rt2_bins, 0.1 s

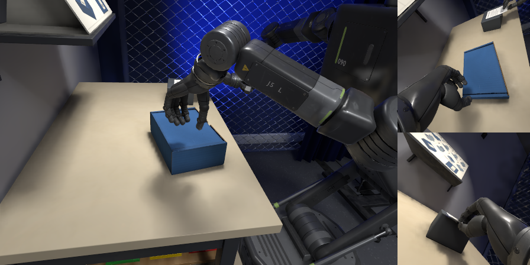R 464 -357 881, 86 -10 -49, 49 -6 87, 0, tips 15 40 124, 21 53 125, 4 54 126, -12 52 122, -28 50 110. L 577 115 950, -9 0 -100, -58 81 5, 30, tips 15 -24 124, 21 -70 125, 4 -69 125, -13 -71 121, -27 -72 109. Base. Camera 682 644 1234, -20 -84 -50, -98 18 8

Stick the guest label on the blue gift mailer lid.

0 125 128 131 128 128 128 255 128 128 128 128 128 128 128 127 128 128 128 128 128 128 128 128 128 128 128 128 128 175 128 128 128 128 128 128 128 128 128 128 128 128 128 128 128 128 128 128
